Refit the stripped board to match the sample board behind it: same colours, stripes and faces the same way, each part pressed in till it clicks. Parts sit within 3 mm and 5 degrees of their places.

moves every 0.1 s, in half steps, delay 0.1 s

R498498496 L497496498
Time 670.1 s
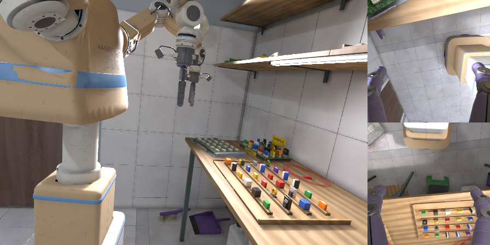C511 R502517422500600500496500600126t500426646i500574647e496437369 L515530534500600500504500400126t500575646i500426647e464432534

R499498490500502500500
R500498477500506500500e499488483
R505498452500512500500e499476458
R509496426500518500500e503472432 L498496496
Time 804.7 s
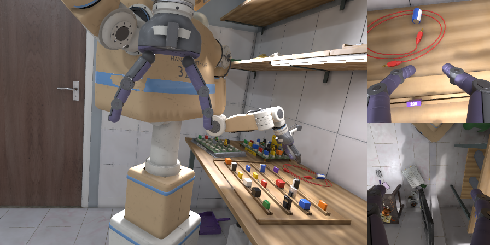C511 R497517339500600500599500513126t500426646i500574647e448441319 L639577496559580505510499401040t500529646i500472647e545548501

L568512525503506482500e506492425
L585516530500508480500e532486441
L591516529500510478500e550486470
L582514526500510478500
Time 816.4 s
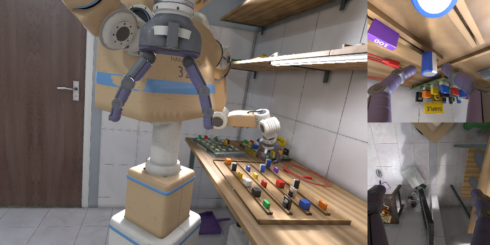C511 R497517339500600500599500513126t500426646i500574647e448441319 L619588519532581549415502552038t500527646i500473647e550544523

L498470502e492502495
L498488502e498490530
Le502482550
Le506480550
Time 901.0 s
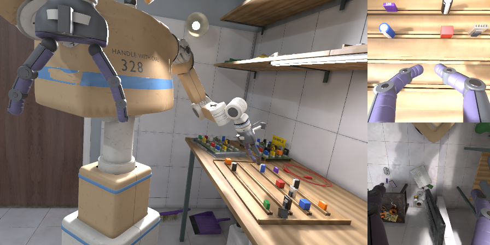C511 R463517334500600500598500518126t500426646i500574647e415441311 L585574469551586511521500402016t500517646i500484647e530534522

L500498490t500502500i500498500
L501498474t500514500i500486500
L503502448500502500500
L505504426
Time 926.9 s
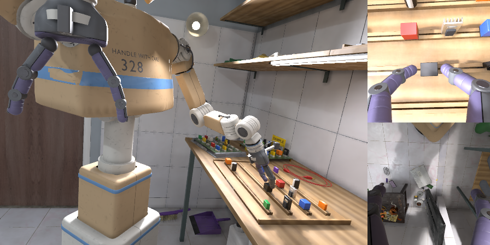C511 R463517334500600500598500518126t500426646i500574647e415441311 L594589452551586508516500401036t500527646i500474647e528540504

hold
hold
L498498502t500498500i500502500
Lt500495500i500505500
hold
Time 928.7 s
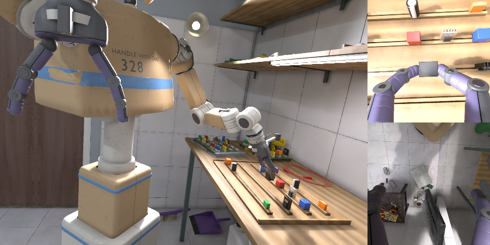C511 R463517334500600500598500518126t500426646i500574647e415441311 L594579453551586508515500401021t500519645i500481646e529539506

L492482596500492500500e459508553
L490490608502494500500e443512553
L486492612502494500500e439512549
L484494612500492500500
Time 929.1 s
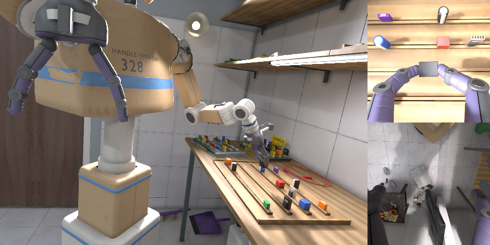C511 R463517334500600500598500518126t500426646i500574647e415441311 L592574471550586509519500402021t500519645i500481646e520540516

L484494610500492500500
L482494610502492500500
L478494610502492498500
L474496613502492498500
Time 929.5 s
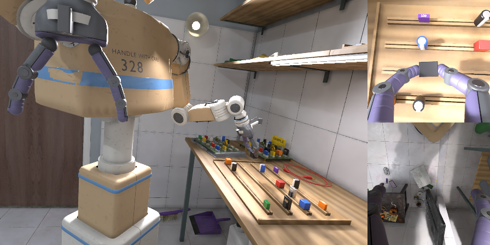C511 R463517334500600500598500518126t500426646i500574647e415441311 L589573495549586511524499403021t500519645i500481646e504544521

L470498613502492500500
L468498609502492500500
L464498611502492498500
L460500611504492498500
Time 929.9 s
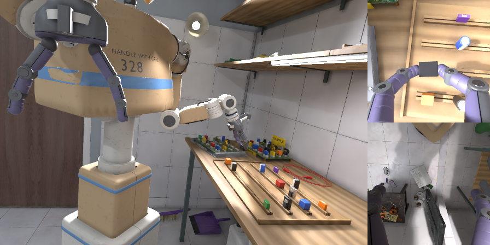C511 R463517334500600500598500518126t500426646i500574647e415441311 L583573518549586514528499404021t500519645i500481646e492548507

L456504609504492500500
L454504607502492502500
L450506605502490502500
L448506605502490502500
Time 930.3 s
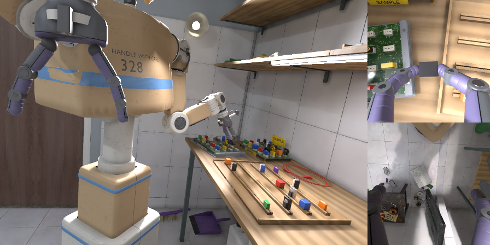C511 R463517334500600500598500518126t500426646i500574647e415441311 L573573540549586516533499405021t500519645i500481646e501548487

L448508601502492502500
L454506589500494500500
L459504575500494500500
L469502555
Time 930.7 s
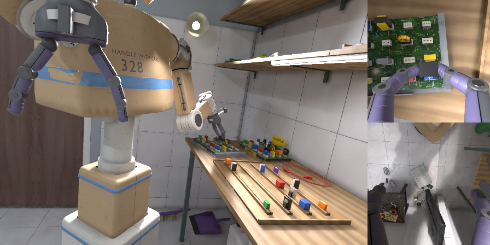C511 R463517334500600500598500518126t500426646i500574647e415441311 L563575561548586519538499407021t500519645i500481646e516545490

L481502536500496502500
L490500518
hold
hold
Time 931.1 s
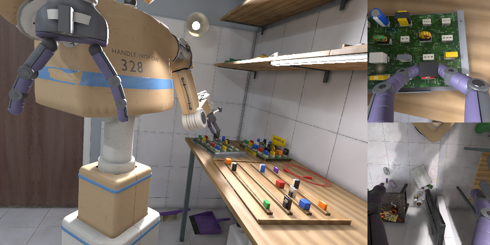C511 R463517334500600500598500518126t500426646i500574647e415441311 L558576570547586520540500408021t500519645i500481646e519544495

hold
hold
hold
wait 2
L508500504
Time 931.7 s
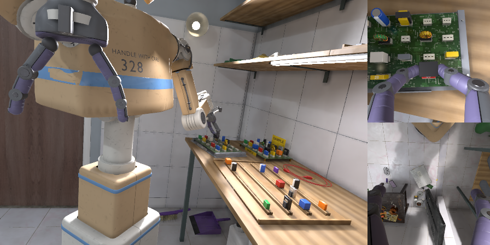C511 R463517334500600500598500518126t500426646i500574647e415441311 L558576570547586520540500408021t500519645i500481646e519544495

L520504508
L532510513
L534516515
L524530512
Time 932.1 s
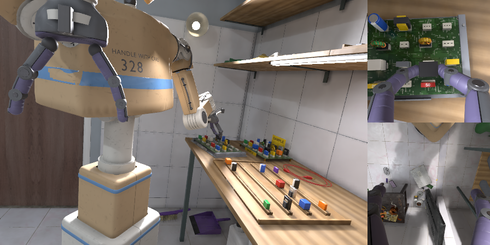C511 R463517334500600500598500518126t500426646i500574647e415441311 L563578572547586520540500408021t500519645i500481646e520544497

L510542506
L502536500
L500524498
L498518500
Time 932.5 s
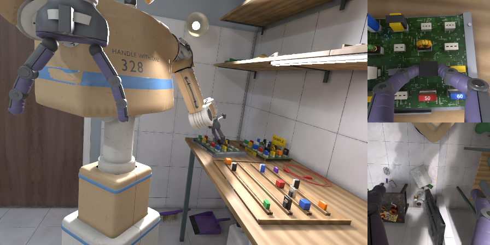C511 R464517334500600500598500518126t500426646i500574647e415441311 L566585572547586520540499408021t500519645i500481646e526541496

L496516502
L498514502
L500518500
L502520500
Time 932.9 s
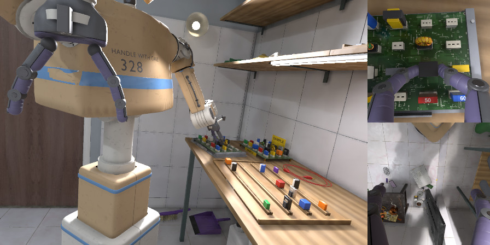C511 R463517334500600500598500518126t500426646i500574647e415441311 L566588573547586521540500408021t500519645i500481645e528540495

L502518500
L502516500
hold
L500502500
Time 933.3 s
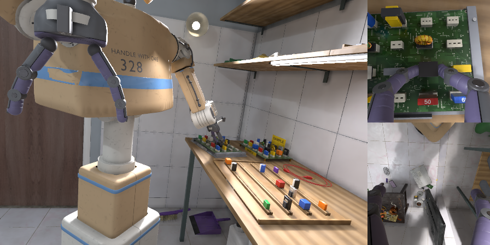C511 R463517334500600500598500518126t500426646i500574647e416441311 L566589573547586521540500408021t500519645i500481645e528540495

L498496498
L500496498
hold
hold
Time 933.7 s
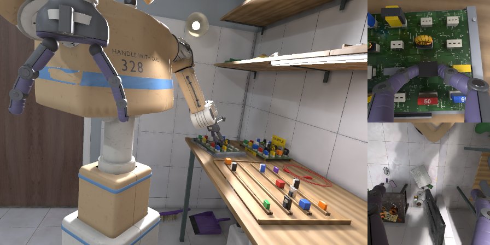C511 R464517335500600500598500518126t500426646i500574647e415441311 L566589573547586521540500408021t500519645i500481646e528540495

L500502500
L500506500
L500502500
L500500500t500482493i500528488
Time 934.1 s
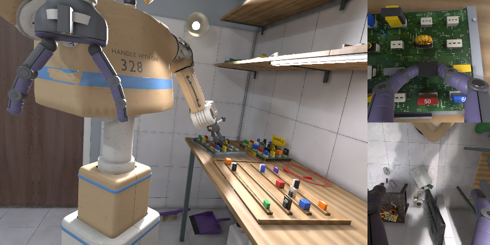C511 R463517334500600500598500518126t500426646i500574647e415441311 L566589573547586521540500408021t500519645i500481646e528540495

L500498500t500494498i500510497
Lt500501500i500499500
Lt500503500i500497500
Lt500504500i500497500
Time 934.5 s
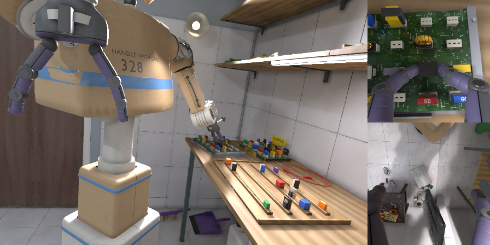C511 R463517334500600500598500518126t500426646i500574647e415441311 L566589573547586521540500408025t500520645i500479646e528540495

L498500500
Lt500501500
hold
L498494500
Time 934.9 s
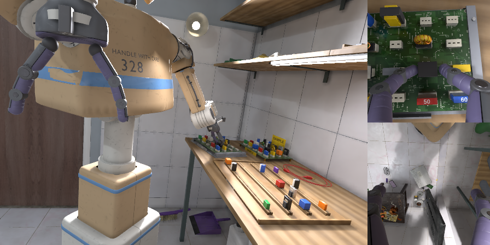C511 R463517334500600500598500518126t500426646i500574647e415441311 L566589572547586520540500408030t500523645i500477646e528540495

L498484502
L498472500t500503500i500497500
L498454498t500504500
L502440490i500497500
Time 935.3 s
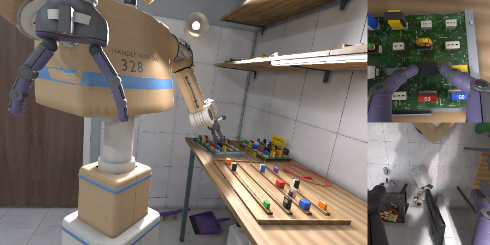C511 R463517334500600500598500518126t500426646i500574647e415441311 L566585572547586520540500408032t500524645i500476646e526541495

L509450470500502498500t500502501
L517468448500504498500t500501501
L525484425500504500500i500499500
L530492409500506500500
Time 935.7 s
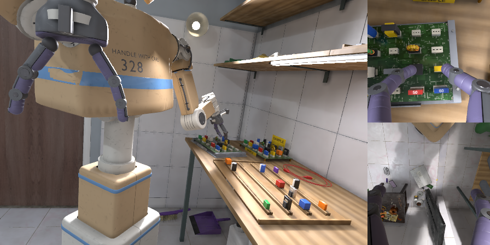C511 R463517334500600500598500518126t500426646i500574647e415441311 L568576564547586520539500408037t500527646i500473646e518544495

L534494399500506498500
L536494397498506498500
L534494399498506498500
L534494401498506498500
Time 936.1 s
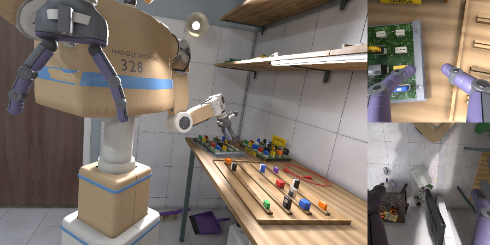C511 R463517334500600500598500518126t500426646i500574647e415441311 L576576543547586519536501407038t500528646i500473646e503548491

L536494401498506498500
L538496397498508498500
L536496397498508498500
L536496397498506498500
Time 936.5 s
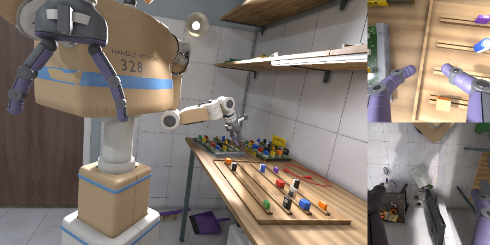C511 R463517334500600500598500518126t500426646i500574647e415441311 L583576521548586517532501405038t500527646i500473646e493548509

L534496397498506500500
L536496395498508500500
L536496397498508498500
L536496397498506498500
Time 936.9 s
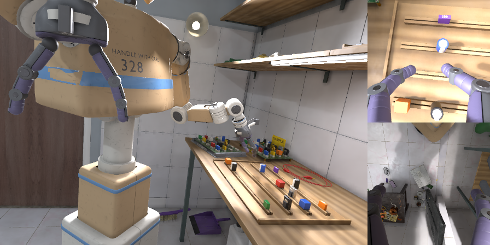C511 R463517334500600500598500518126t500426646i500574647e415441311 L590577500549586516528501404038t500527646i500473646e506542525

L536496399498506500500
L536496401498506500500
L538496399498506498500
L538498397498506498500
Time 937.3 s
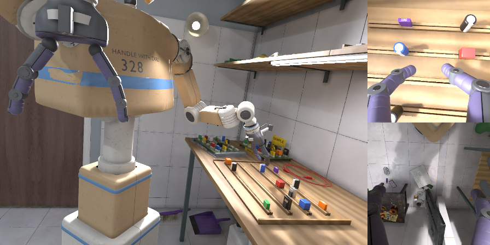C511 R463517334500600500598500518126t500426646i500574647e415441311 L598577478550586514525501403038t500527646i500473646e522540518

L536498399498506500500
L536500399498508500500
L536500399
L534502401498506498500
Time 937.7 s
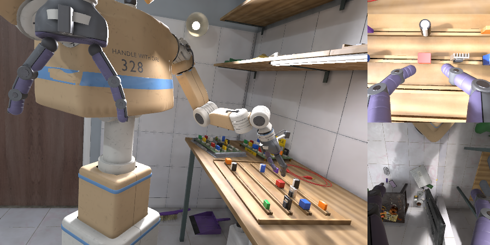C511 R463517334500600500598500518126t500426646i500574647e415441311 L605578456550586512521501402038t500527646i500473646e532538501

L534502401498506498500
L534502405498506500500
L530500417498506500500
L523500436e515462436
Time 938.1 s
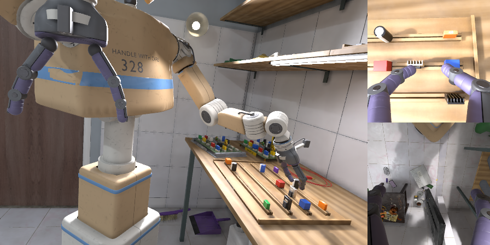C511 R463517334500600500598500518126t500426646i500574647e415441311 L613580435550586510517501402038t500527646i500473646e537532480

L515498456498504498500
L510498476
L506498490
hold
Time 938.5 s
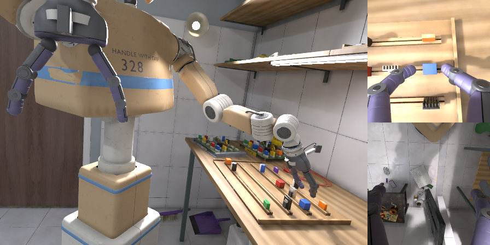C511 R463517334500600500598500518126t500426646i500574647e415441311 L615580426551586508515500401038t500527646i500473646e539526470

hold
hold
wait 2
L498496506
hold
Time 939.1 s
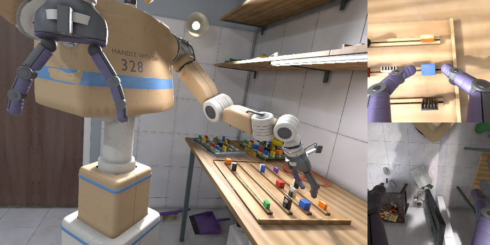C511 R463517334500600500598500518126t500426646i500574647e415441311 L616580426551586508515500401038t500527646i500473646e539526470

L500496506
hold
hold
hold
L498508502t500497499i500503499
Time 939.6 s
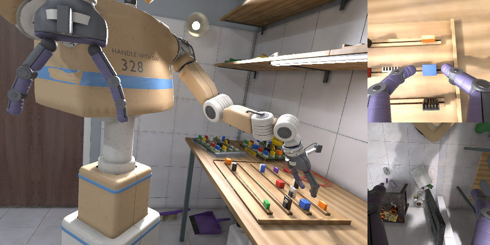C511 R463517334500600500598500518126t500426646i500574647e415441311 L616580426551586508515500401038t500527646i500473646e539526470

L498522502t500493498i500508498
L498536504t500497500i500503500
L498546502t500502501i500499501
L496540502t500504501
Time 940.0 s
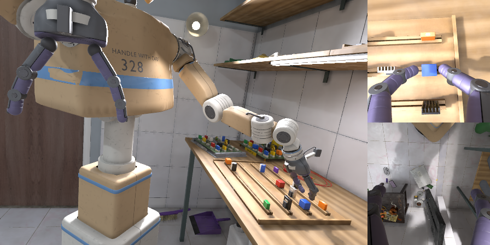C511 R463517334500600500598500518126t500426646i500574647e415441311 L616585426551586508515500401028t500523645i500478645e538526469

L496524502
hold
L498500504
hold
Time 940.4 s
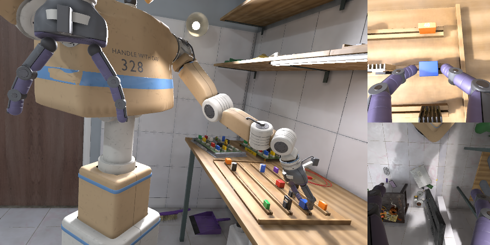C511 R463517334500600500598500518126t500426646i500574647e415441311 L616591426551586508515500401035t500527646i500475646e537525466

Lt500495500i500505500
hold
Lt500495500
Lt500495500i500505500
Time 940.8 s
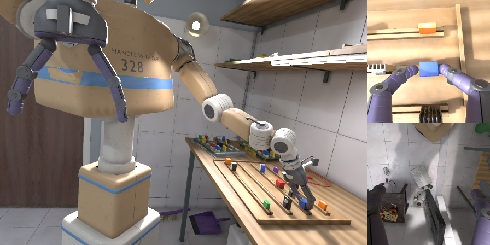C511 R463517334500600500598500518126t500426646i500574647e415441311 L616591426551586508515500401029t500523646i500477646e537525466

Lt500495500i500505500
Lt500495499i500507498
Lt500486494i500521491
Lt500478489i500533483
Lt500477489i500534482
L498484502t500476488i500536481
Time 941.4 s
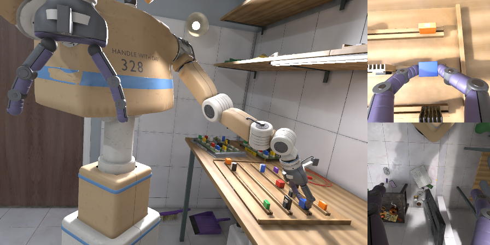C511 R463517334500600500598500518126t500426646i500574647e415441311 L616591426551586508515500401022t500519645i500481646e537525466

L498468504t500476489
L498444506
L496430508
L492438524
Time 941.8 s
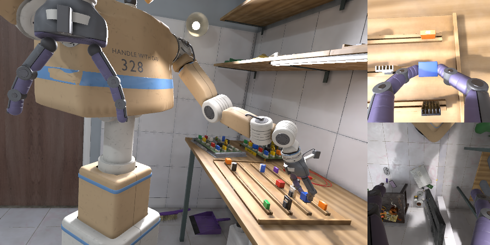C511 R463517334500600500598500518126t500426646i500574647e415441311 L616583426551586507515500401021t500518645i500481646e538526469

L487456546500498500500
L479474574500496500500
L472486595502494500500
L468492607502494500500
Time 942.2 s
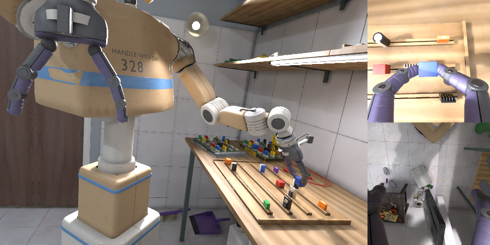C511 R463517334500600500598500518126t500426646i500574647e415441311 L612575437551586508517499401021t500518645i500481646e538531480

L466494609502494502500
L464496613500494502500
L464496611500494500500
L462496611502494500500
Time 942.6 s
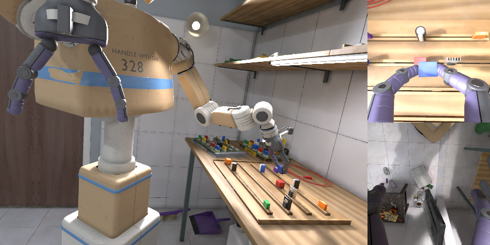C511 R463517334500600500598500518126t500426646i500574647e415441311 L605574460551586510520499402021t500518645i500481646e533537500

L462496611502494502500
L460496611502494502500e439512569
L458496609502494500500e431512561
L456496607502494500500e429510551
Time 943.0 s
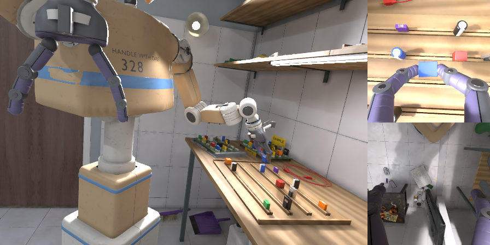C511 R463517334500600500598500518126t500426646i500574647e415441311 L597573482550586512524500403021t500518645i500481646e522540516

L456498603500494500500e427510535
L454498605500494500500e418512520
L452498603502494500500e416516500
L450500605502494500500e417518474
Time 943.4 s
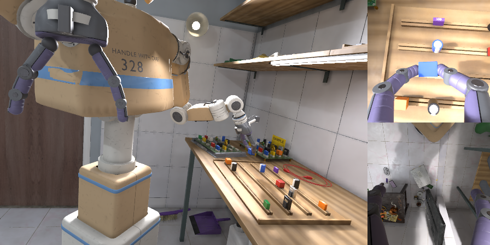C511 R463517334500600500598500518126t500426646i500574647e415441311 L588573504550586513527499404021t500518645i500481646e505543523

L450500603502492500500e429520445
L448500603e448520419
L446502605504494500500e476518402
L444504605504492500500e508510404
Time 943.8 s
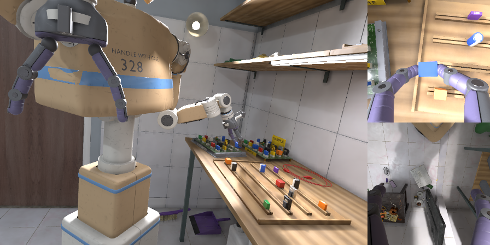C511 R463517334500600500598500518126t500426646i500574647e415441311 L577573524549586514530499405021t500518645i500481646e490548509

L440506605
L438506599502494502500
L436508597502492502500
L434508599502492502500
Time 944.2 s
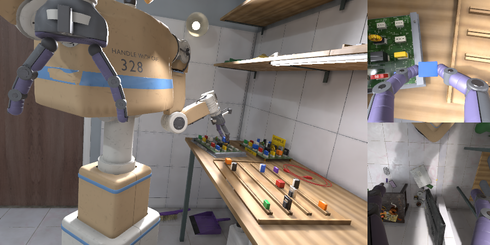C511 R463517334500600500598500518126t500426646i500574647e415441311 L565573545549585517533499406021t500518645i500481646e498549491

L436508595502494502500
L436508595500494504500
L438506589500494502500
L444504581500494502500i500537480
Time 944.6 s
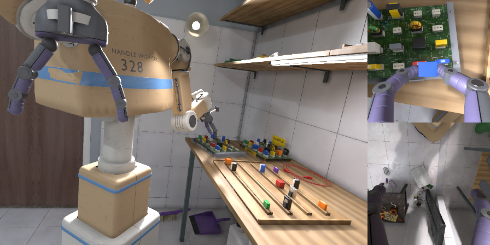C511 R463517334500600500598500518126t500426646i500574647e415441311 L552575565548586519537499407021t500518645i500481646e509547496

L453502565
L467502545
L479500526
L490498512502498500500
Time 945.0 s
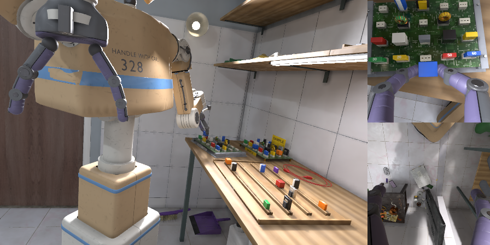C511 R463517334500600500598500518126t500426646i500574647e415441311 L543576577548586520539499408021t500518645i500481646e513546506

L496498504
L498498500500498502500
hold
L498498502500500500500
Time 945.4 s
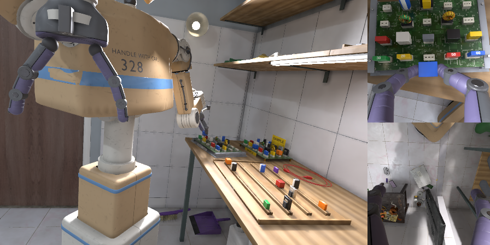C511 R463517334500600500598500518126t500426646i500574647e415441311 L542576578547586521540500408021t500518645i500481646e513545507

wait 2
L498498500
hold
L498498498
L498500496
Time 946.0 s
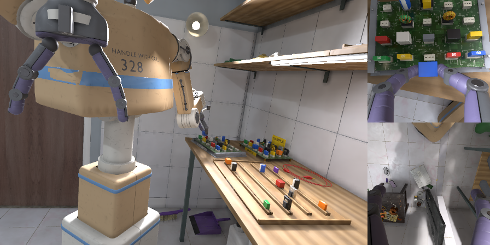C511 R463517334500600500598500518126t500426646i500574647e415441311 L542576578547586521540500408021t500518645i500481646e513545507

hold
hold
hold
L506500506
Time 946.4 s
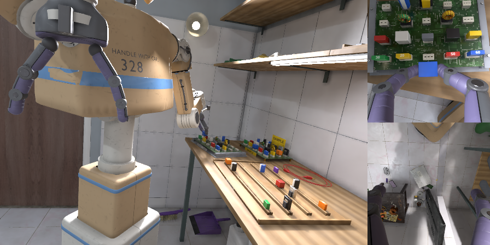C511 R463517334500600500598500518126t500426646i500574647e415441311 L542576577547586521540500408021t500518645i500481646e513546506

L518502510
L530508513
L536516515
L524530514
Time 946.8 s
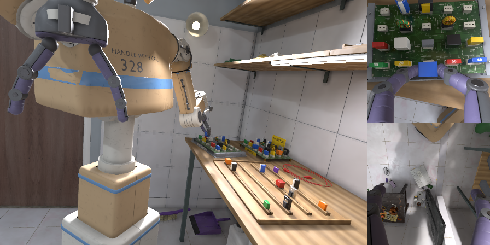C511 R463517334500600500598500518126t500426646i500574647e415441311 L547578580547586521540500408021t500518645i500481646e516544507

L508540506
L500536500
L498526500
L498518500
